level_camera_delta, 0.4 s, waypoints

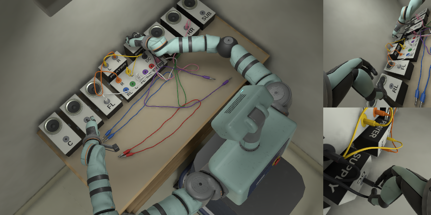R -141 1286 824, -24 49 84, -96 -1 -27, 5, tips 15 25 91, 15 49 92, 6 36 62. L -264 1189 338, -8 97 24, 30 26 -92, 12, tips 14 -22 90, 14 -57 91, 6 -37 62. Base. Camera 1421, 0 94 34, 100 0 0

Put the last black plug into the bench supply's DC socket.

R500500500500500500495t500507500i500499500m500500500 L500500500500500500500t500500500i500500500m500500500
